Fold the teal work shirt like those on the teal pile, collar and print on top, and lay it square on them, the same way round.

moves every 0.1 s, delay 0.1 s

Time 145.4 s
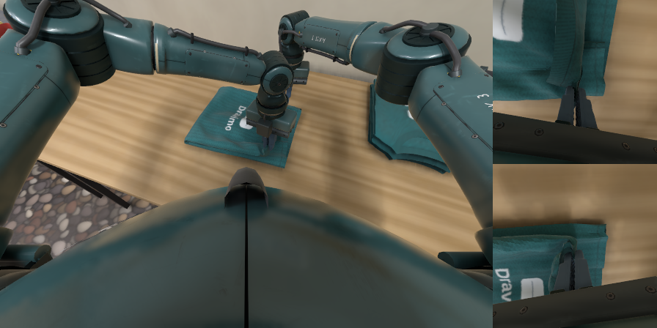C557 R529605383506600498598494482003e557536317 L513605335506600498587494451005e440528317 E500557

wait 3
R500500500
hold
hold
R502501500501500502500 L501501500501500502500
R503502500502500504500 L503502499502501504500
R506503500502500507500 L505503498502501507500
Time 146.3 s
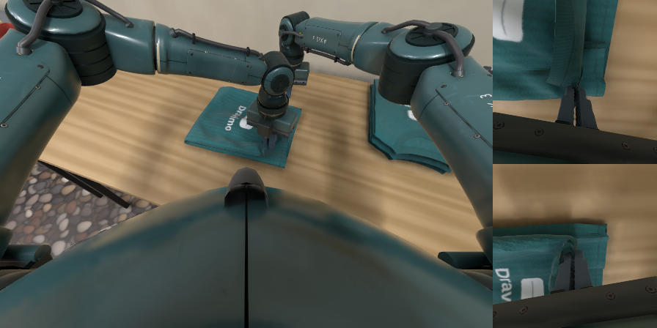C557 R529605383504600499598496481003e558536317 L513605335504600499587496451005e441528317 E500557

R506503500503499509500 L506503498503501509500
R507504500504499510500 L506504498504501510500
R506504500504499510500 L506504498504501510500
R506504499504500511500 L505504498504501510500
R505504499504500511500 L504504499504501510500
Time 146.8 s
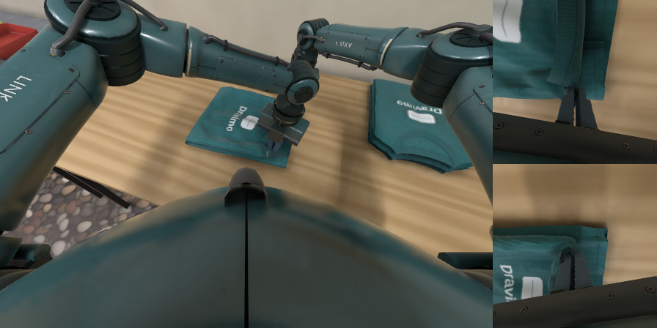C557 R533607383486599505597514483003e574536315 L516607334486599505585515450005e455527315 E500557

R505504499504500510500 L505504498503501510500
R504504499503499510500 L505504498503501510500
R504504499504499510500 L504505498503501510500
R504505499504499510500 L504504499504501510500e522511493
R503504498504499509500 L503504499504501509500e518514494
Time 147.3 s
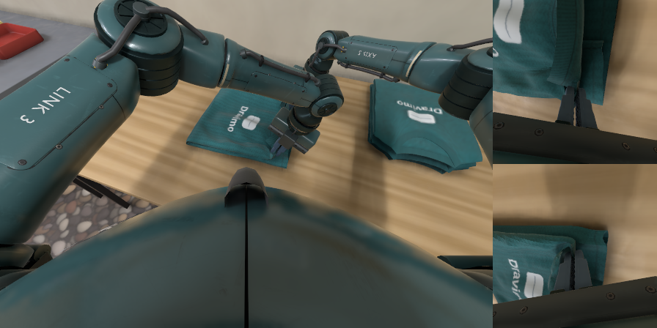C557 R535609382470595511594531486003e583539311 L518609333470595511581531450005e465528313 E500557

R502503499503499508500 L502503499503501508500e514513495
R502503499502500506500 L501502499502501506500
R502502500502500505500 L502501500501500504500e509509496
L501502500501500503500
hold
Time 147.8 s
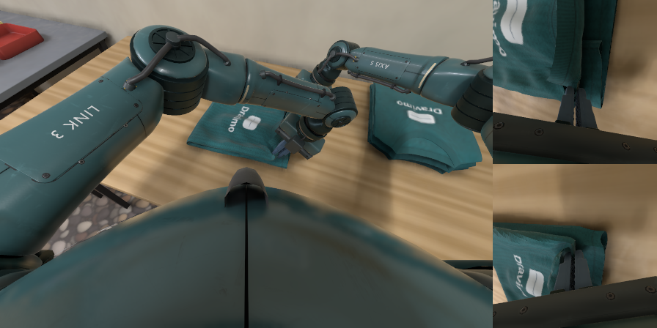C557 R536611382459590515590543488003e590543308 L519610333460590515576542451005e472534310 E500557

hold
hold
hold
R500500500
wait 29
R500500500500500500515 L500500500500500500513
R498498501 L498499501
